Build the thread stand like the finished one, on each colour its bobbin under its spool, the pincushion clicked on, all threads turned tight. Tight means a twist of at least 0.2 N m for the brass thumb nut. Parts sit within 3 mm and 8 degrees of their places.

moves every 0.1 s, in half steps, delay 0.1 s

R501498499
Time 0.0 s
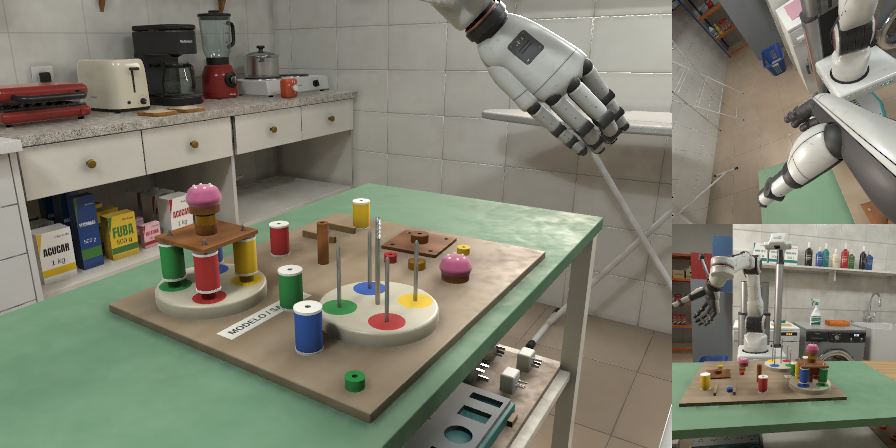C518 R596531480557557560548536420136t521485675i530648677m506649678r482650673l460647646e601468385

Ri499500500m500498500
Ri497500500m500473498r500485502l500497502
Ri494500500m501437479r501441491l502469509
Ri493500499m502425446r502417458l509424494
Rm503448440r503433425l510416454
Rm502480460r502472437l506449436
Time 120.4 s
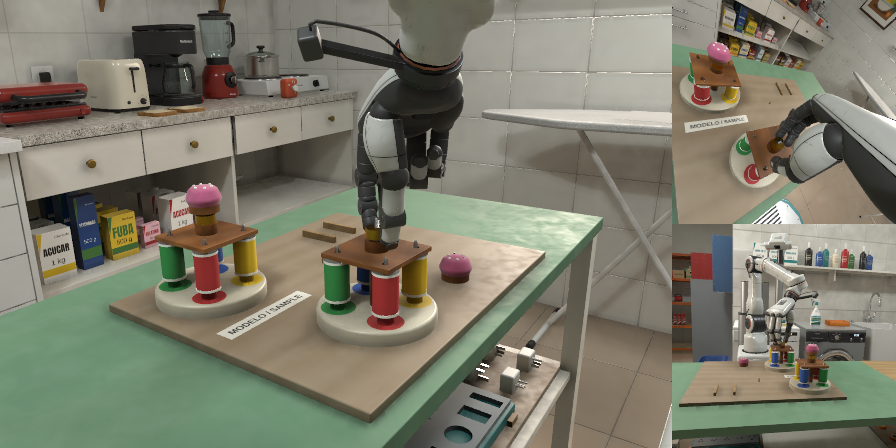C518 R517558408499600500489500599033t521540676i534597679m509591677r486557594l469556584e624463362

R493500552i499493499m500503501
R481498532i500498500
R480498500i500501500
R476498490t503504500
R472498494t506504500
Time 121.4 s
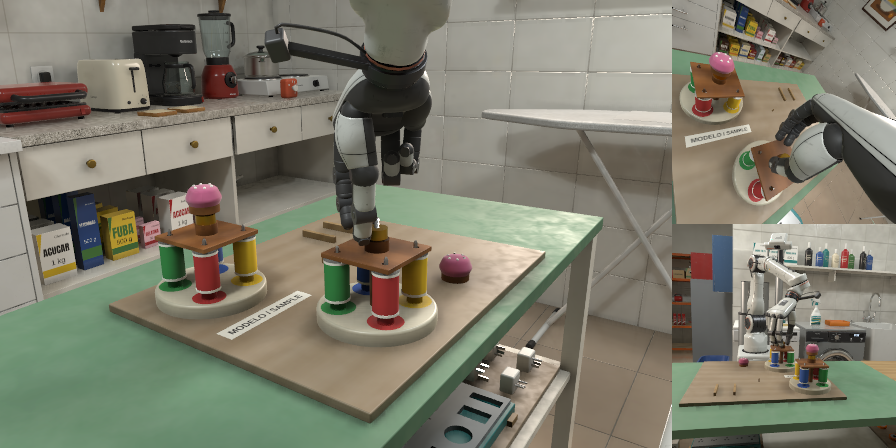C518 R508558410500600500490500599029t524542677i533593678m509593678r486557594l469556584e615463363

R520500489t497497500
R525500497
R528500495m500495498
R528500500m499493498
R527500507m499492497
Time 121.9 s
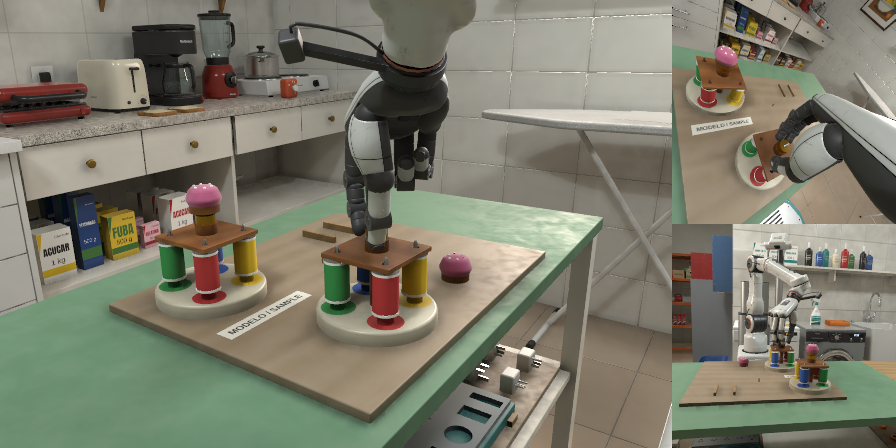C518 R513558407500600501489499599034t522541676i533594678m509599679r486557594l469556584e620463363

R528500506m499493498
R525500506i499495499m500499499
R510500530i499494499m500502501
R493500552i499493499
R483500534i500498500
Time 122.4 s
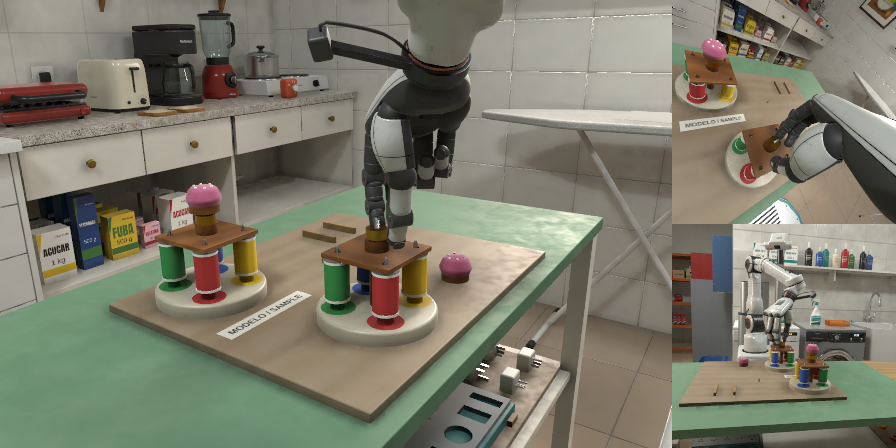C518 R518558410500600500490500599030t522540676i533593678m508591677r486557594l469556584e625463362

R482498498i500501500
R475498489
R470498496t505504500i500502500
R472500508t506506499
R476498510t506508499
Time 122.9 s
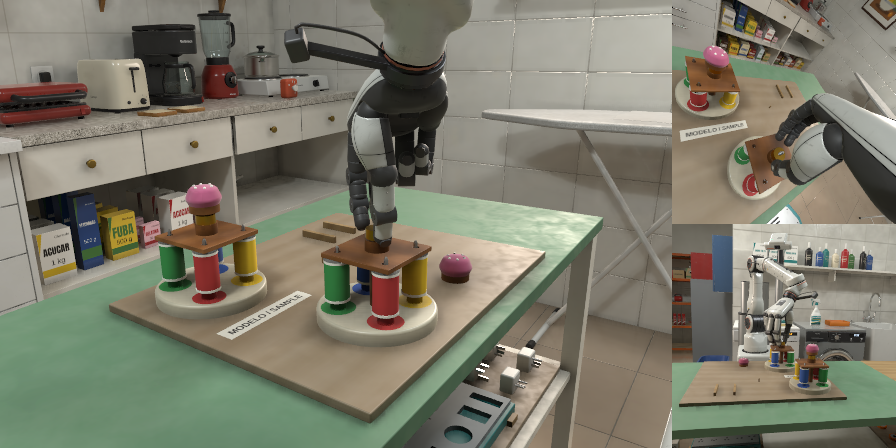C518 R512558413500600500489500599037t519534677i533593678m508592678r486557594l469556584e617463363

R486498480t504510499
R496498450t501509499
R509500460t499502500
R518500490t497497500
R525500497m500496499
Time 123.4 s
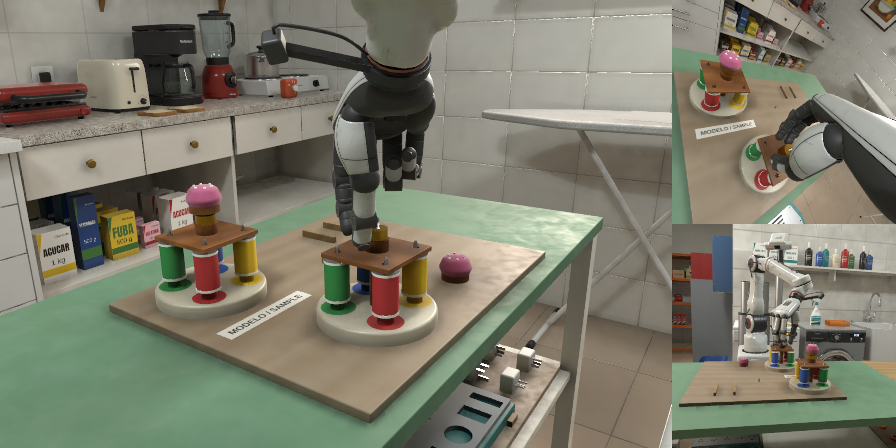C518 R509558407500600501490499599030t524544676i533593678m509596679r486557594l469556584e616463363

R530500496
R528500500m500493498
R527500507
R528500506i500496500m500494498
R524500502m500499499
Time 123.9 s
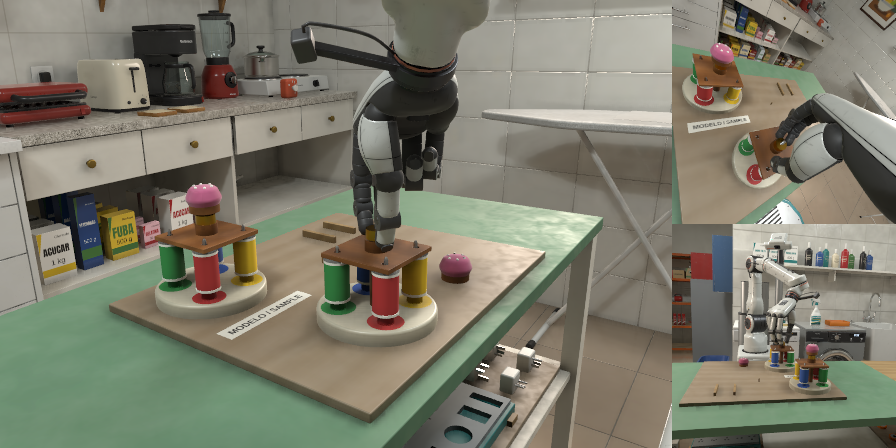C518 R515558407500600501489499599033t521540676i534597678m509592678r486557594l469556584e623463362

R499500507i499494499m500502500
R472500514i498492498
R473500513m500502501
R490500507
Ri500502500
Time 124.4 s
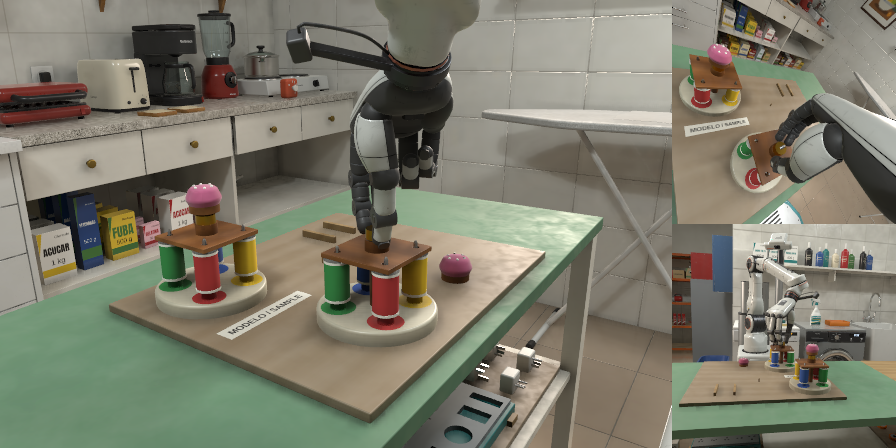C518 R513558410500600500490500599030t521540676i533591677m509593677r486557594l469556584e620463363

hold
hold
hold
R514500523500502500500
R524500538
R513500521
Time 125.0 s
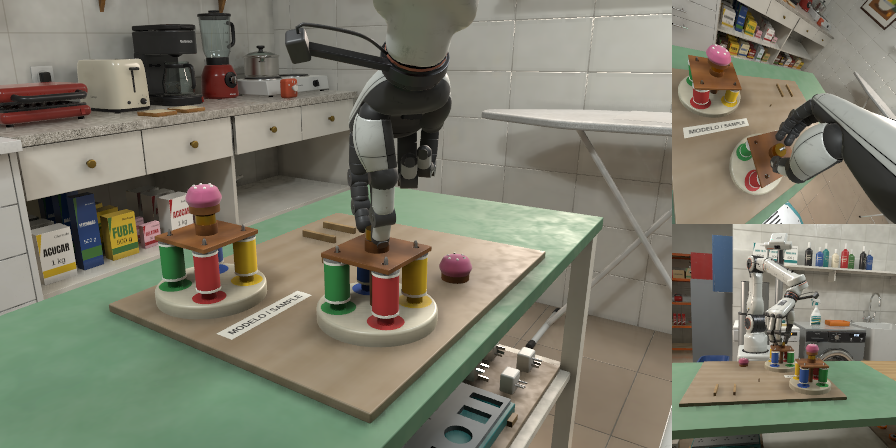C518 R514558412500600500490500600032t521539677i533593677m509593678r486557594l469556584e620463362

R492500497501500499500
R476498490t501507499
R470498496t504507499
R470498507t505508499
R476498510t506510499
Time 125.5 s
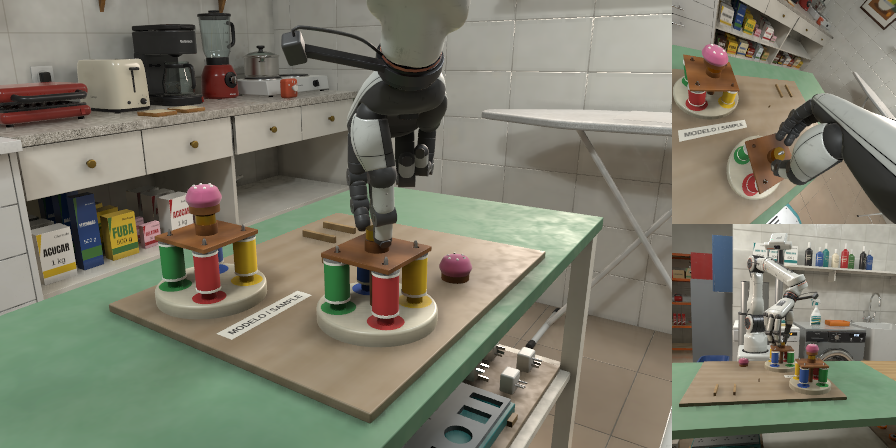C518 R512558413501600500490500600037t519535677i533593677m509593678r486557594l469556584e616463363

R485498482t504511499
R495498452t501510498
R509500460t499502499
R520500489t498496500
R525500497t498495501i500500501m500496499
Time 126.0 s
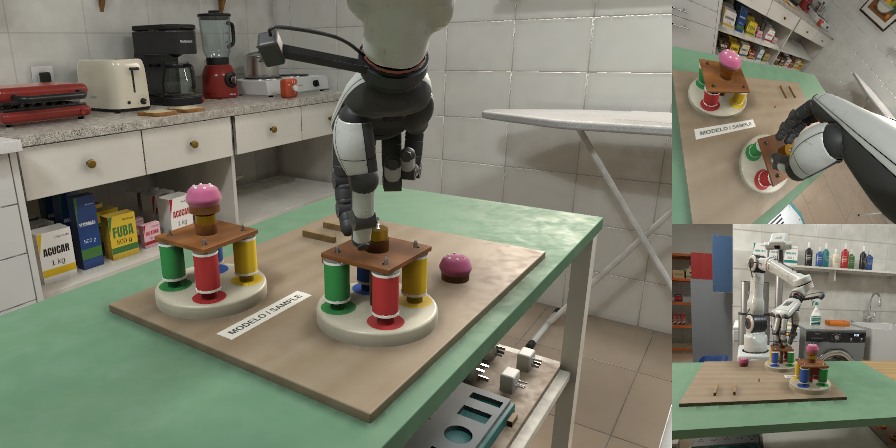C518 R510558407501600501490499600029t523545676i533593677m509597679r486557594l469556584e617463363

R528500495m500495499
R528500500m499493498
R527500507m499492497
R528500506i500497499m500493498
R525500506i499495498m500499500
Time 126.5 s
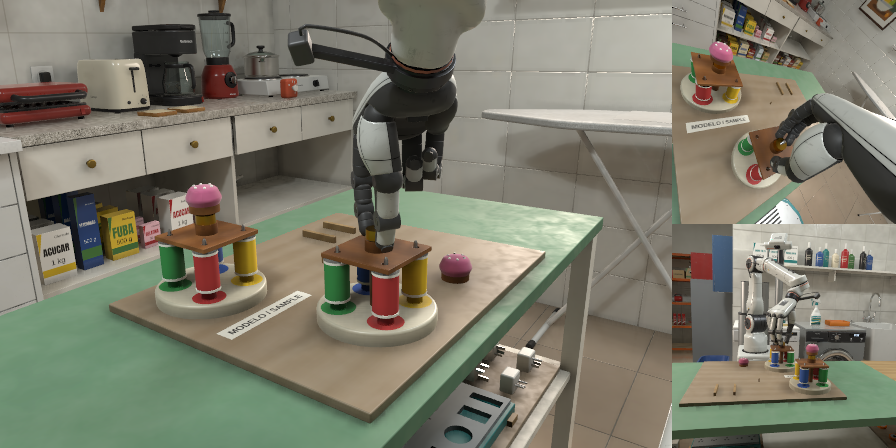C518 R516558408501600501490499600032t522540677i534597679m509591677r486557594l469556584e623463362

R510500530i499494498m500502501
R491500551i499494498m500503501
R483498531i500499500
R482500498i500501501
R476498490
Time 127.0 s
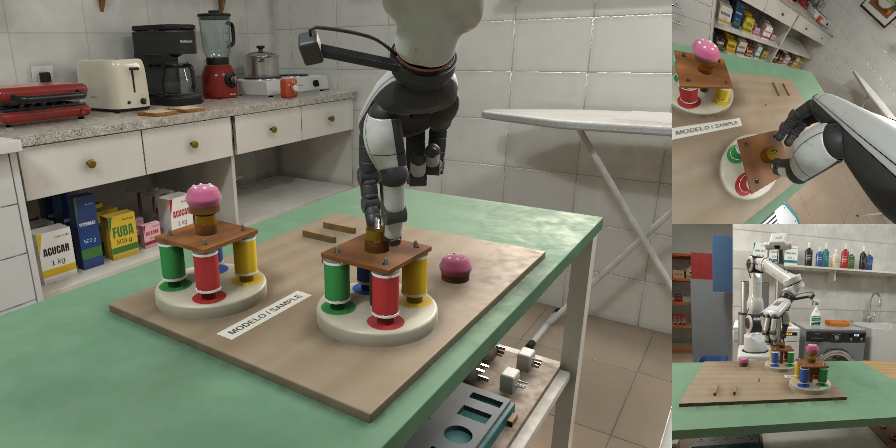C518 R516558414501600500490501600034t517537677i534592677m509593678r486557594l469556584e620463362

R470498496t505504499i500501500
R470498507t506506499
R474498511t506508499
R485498482t505510499
R496498450t502510498
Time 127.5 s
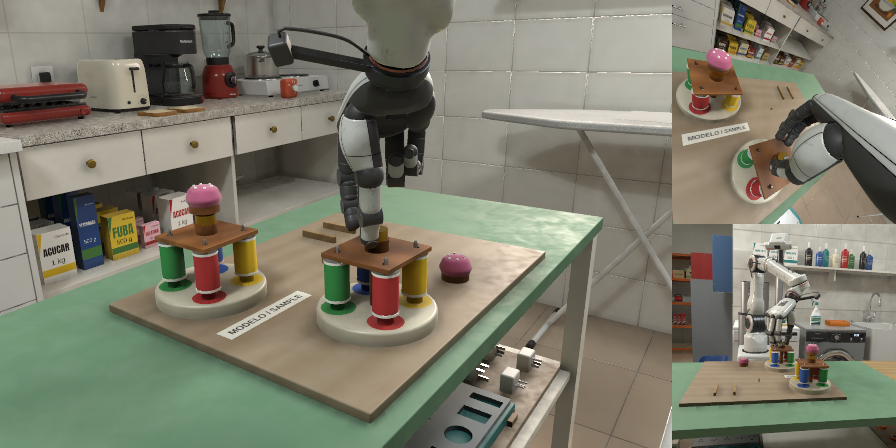C518 R509558413501600500491500600034t523537677i534593678m509593678r486557594l469556584e614463363

R509500460t499502499
R518500487t497497500
R525500497
R528500495m500495498
R528500500m500493498
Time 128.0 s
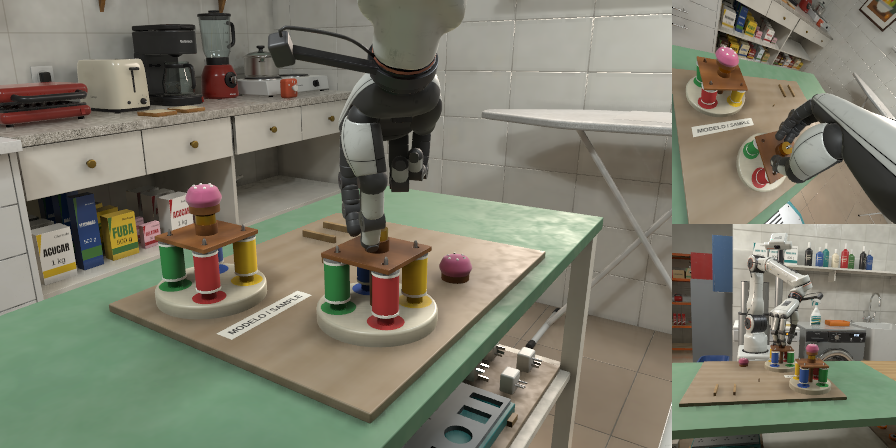C518 R512558407501600501490499600033t522541676i534593678m509598679r486557594l469556584e619463363

R527500507m500492497
R528500506m499493498
R525500506i499495500m500499500
R510500530i499494499m500502501
R493500552i499493499m500503501
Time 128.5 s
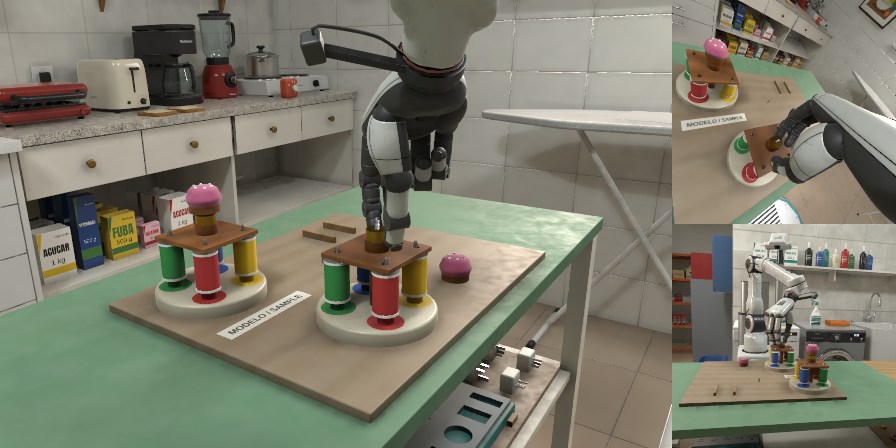C518 R518558408501600501490499600032t522540676i534597679m509590677r486557594l469556584e624463362

R483498534i500498499
R482498498i500501500
R476498490
R472500494t506504500
R470498507t507506500
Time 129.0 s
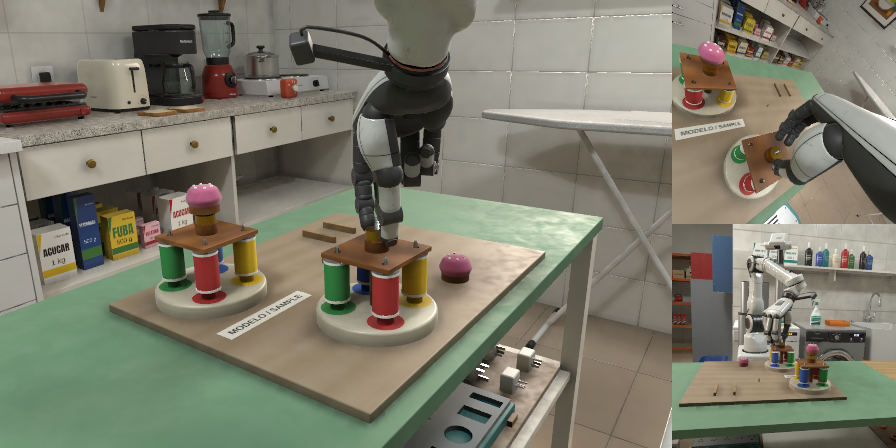C518 R514558413501600500490500600035t517536677i534592678m509593678r486557594l469556584e619463363

R474498511t506508500i500501500
R485498482t504510499
R495498452t502510498
R509498460t499502499
R520500489t497497500
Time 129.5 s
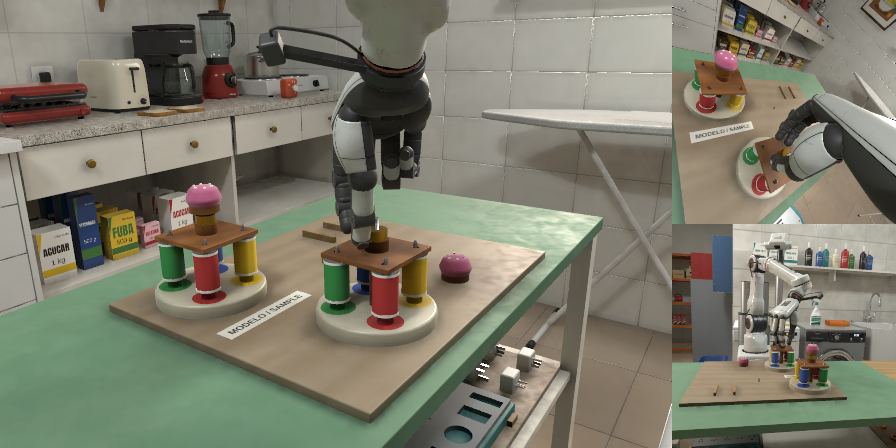C518 R509558409501600500491500600028t524543676i534593678m509593678r486557594l469556584e615463363

R527500496
R530500493m500495498
R528500500m500493498
R527500507m500492497
R528500506i499496500m499493498
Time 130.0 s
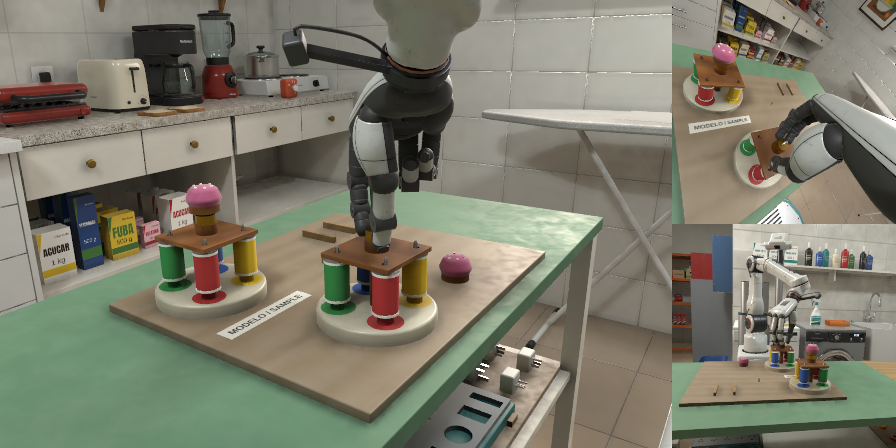C518 R514558407500600501490499600034t522540676i534596678m509596679r486557594l469556584e621463363

R521500502m500499500
R497502506508502500500i499493499m500502501
R470502510518500502500i499492498m500503501
R470502507i499494498
Ri500498499
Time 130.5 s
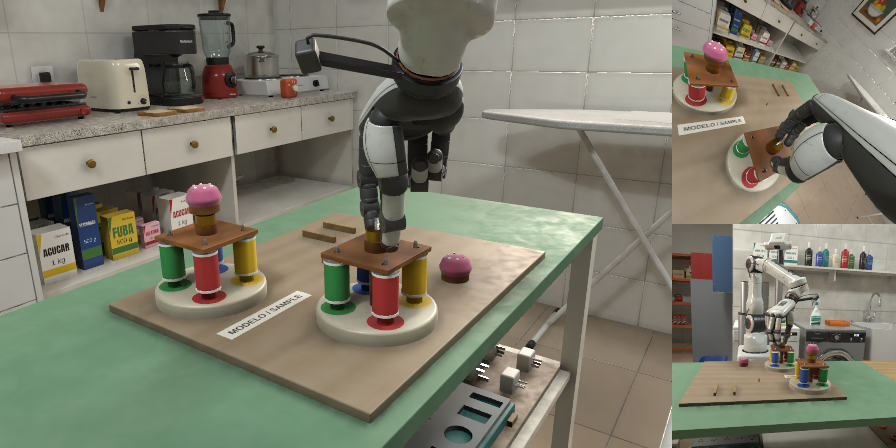C518 R515559409500600507491493599031t521540676i534592678m509592678r486557594l469556584e621463363

R501500501501500501500i500502500
Ri501503501
R501498501
hold
hold
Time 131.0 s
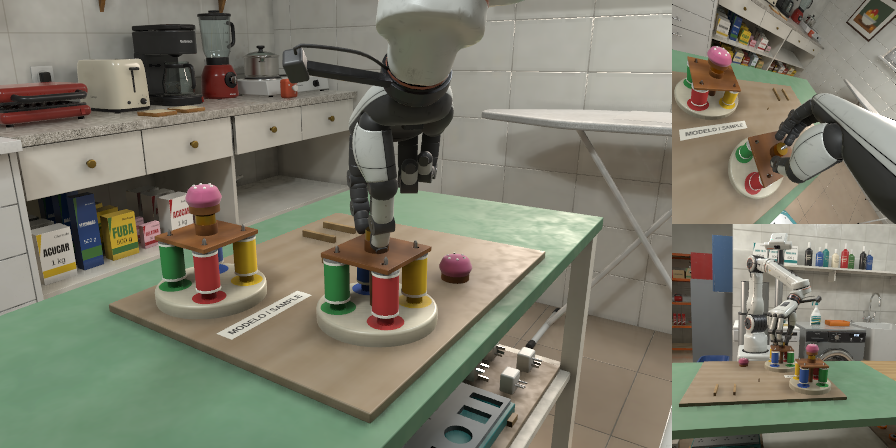C518 R513559410500600509490491599031t521540676i534593678m509593678r486557594l469556584e619463363

hold
R501500501
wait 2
R501498501t500505500i500495500m500495500
R501496501
R501498501i500495500m500495500
Rt500499500i500495500m500495500
R501502501499500499500i500495500m500495500
